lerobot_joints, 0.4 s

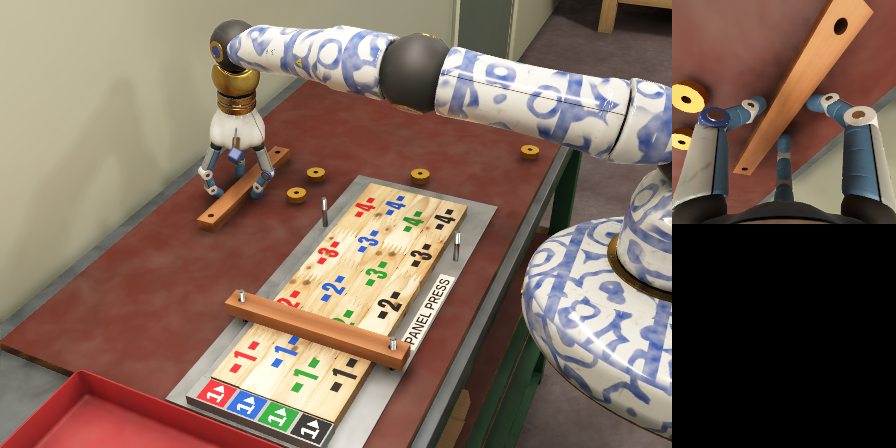R joints -11 79 -55 36 -123 -74 161, 734 -40 35, 10 0 -100, 100 0 10, 55, tips 0 -32 149, 32 19 147, -32 19 147. Torso joints 562. Base. Camera 89 854 722, 38 -72 -58, -90 -44 -3
{"j1.pos": -11.0, "j2.pos": 79.2, "j3.pos": -54.9, "j4.pos": 36.4, "j5.pos": -123.5, "j6.pos": -73.9, "j7.pos": 161.3, "grip.pos": 38, "thumb_x.pos": 0.0, "thumb_y.pos": -31.6, "thumb_z.pos": 148.6, "index_x.pos": 32.3, "index_y.pos": 18.7, "index_z.pos": 146.6, "middle_x.pos": -32.2, "middle_y.pos": 18.6, "middle_z.pos": 146.7, "t1.pos": 562.1, "forward.pos": 0.0, "left.pos": 0.0, "turn_left.pos": 0.0}

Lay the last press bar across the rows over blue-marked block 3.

{"j1.pos": -11.0, "j2.pos": 79.2, "j3.pos": -54.9, "j4.pos": 36.4, "j5.pos": -123.5, "j6.pos": -73.9, "j7.pos": 161.3, "grip.pos": 34, "thumb_x.pos": 0.0, "thumb_y.pos": -19.9, "thumb_z.pos": 148.8, "index_x.pos": 32.9, "index_y.pos": 18.3, "index_z.pos": 146.5, "middle_x.pos": -32.2, "middle_y.pos": 18.8, "middle_z.pos": 146.7, "t1.pos": 562.1, "forward.pos": 0.0, "left.pos": -0.1, "turn_left.pos": 0.0}
